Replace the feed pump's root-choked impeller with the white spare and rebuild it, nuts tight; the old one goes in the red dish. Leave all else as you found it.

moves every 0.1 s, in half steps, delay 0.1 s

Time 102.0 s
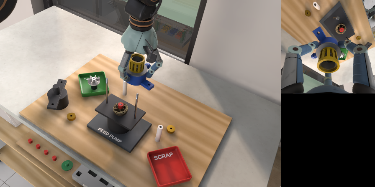C545 R509624396499600499403500525058t500464646i533519647m468518646e451543339

R530588543501526498500
R512602517503526500500
R503604502503526500500
R500598500501524498500
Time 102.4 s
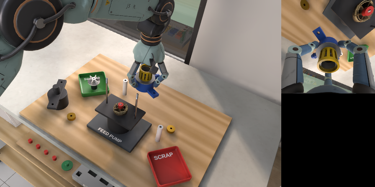C545 R514645404499600500410500544058t500464646i533519647m468518646e457555346

R500582500501516498500
R500562500501508498500
R498540499
R500522500
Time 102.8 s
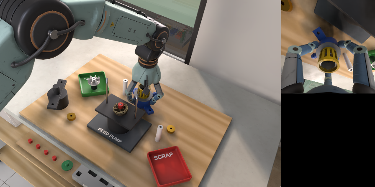C545 R514661404500600500415500553058t500464646i533519647m468518646e460560348

R500510500
R500504500
hold
hold
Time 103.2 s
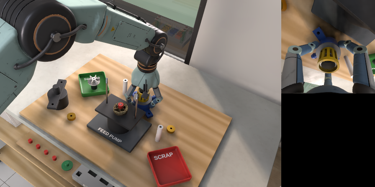C545 R514663404500600500415500553061t500463646i534519647m467519646e460560349

Rt500505499i493496498m507496498
Rt500501500i500500501m501500500
Rt500498500i502501500m498501500
Rt500496500i503502500m497502500
Rt500491500i507504500m493504500
Rt500492500m493504500
Ri504503500m495503500
Ri501501500
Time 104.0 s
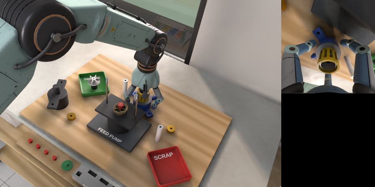C545 R514663404500600500415500553076t500454646i540523647m460523646e460560349

R500490500500502500500
R500472500500506500500
R498442499500514500500
R498410496500520500500
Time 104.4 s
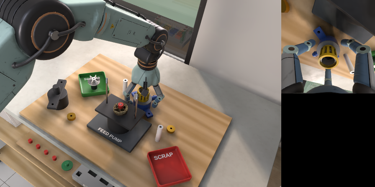C545 R514657403501600500418500557077t500454646i540523647m460523646e459557347

R493394490500524500500
R486394482499526502500
R477400468499524502500
R466408455500524500500
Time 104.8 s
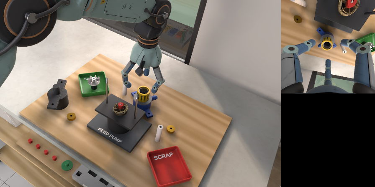C545 R511634399501600500430500572077t500454646i540523647m460523646e452546340

R457416440500526500500
R450424433499526502500
R449442432500524503500
R452468437499520502500
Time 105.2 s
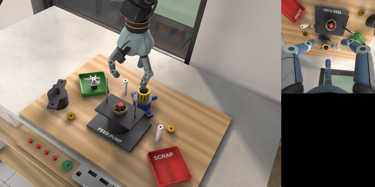C545 R501618386501600501445500584077t500454646i540523647m460523646e440530327

R466494452499516502500
R482516474499510502500
R494522491499506502500
hold
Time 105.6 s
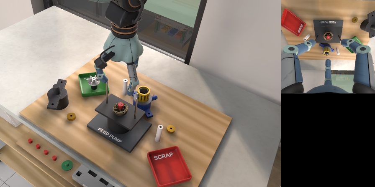C545 R496619379500600500453500588077t500454646i540523647m460523646e436527323

hold
R500500500
hold
R500508500t500512500i490494499m510494500
R500522500
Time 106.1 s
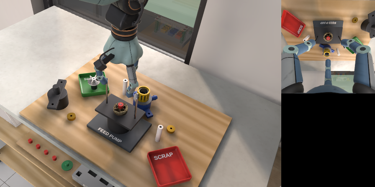C545 R496620379500600500453500588077t500454646i540523647m460523646e436527323

R502546501t500512500i489494500m510494500
R502572501t500505499i493496499m507496499
R502580501t500520493i475486490m525486490
R500568500t500506499i493496498m508496498
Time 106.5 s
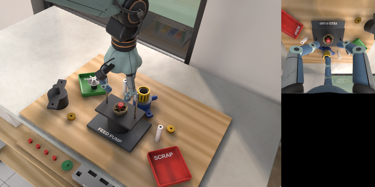C545 R496631379500600500453500588049t500467646i528516646m471516646e440530327

R500552500t500517494i480488491m520488491
R500534500t500490504i512507505m488507505
R500516500
R498506499
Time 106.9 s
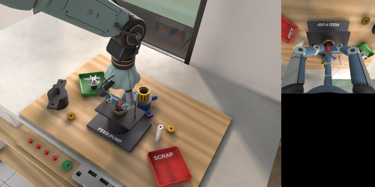C545 R496642379500600500453500588035t500472645i521512645m479512645e442532329

hold
hold
hold
Rt500512500i490494500m510494500
hold
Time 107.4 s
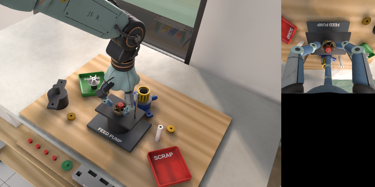C545 R496642379500600500453500588048t500468647i528516646m472516647e442532329

Rt500513500i490494500m511494500
Rt500513500i489494500m511494500
Rt500504500i496498500m504498500
Rt500505498i494496497m506496497
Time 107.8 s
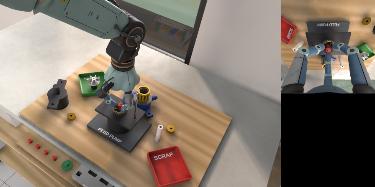C545 R496642379500600500453500588016t500486647i514508647m486508647e442532329

Rt500503500i496497500m505497500
Rt500504499i497498499m504498499
Rt500506498i493496497m507496497
Rt500509495i489494493m511494493
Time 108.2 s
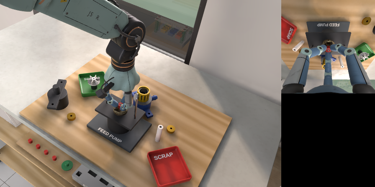C545 R496642379500600500453500588012t500487647i513507647m488507647e442532329

R500494500m510494494
R500482500
R500456500500504500500
R500428500500508500500
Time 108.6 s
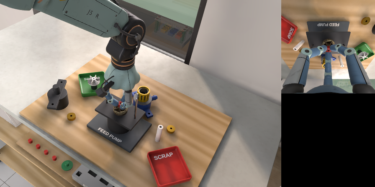C545 R496639379500600500453500589010t500488646i512507646m489507646e440531328

R499410502500510500500
R496406502500514500500
R486420509500516500500
R467446520499514502500
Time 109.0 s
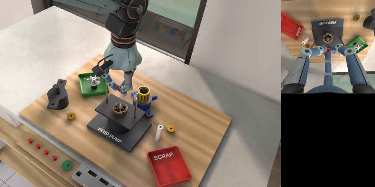C545 R495618380500600501463500593010t500488646i512507646m489507646e435526323

R448476536499514502500
R428506549500516500500
R418526556500518500500
R421536556500516500500
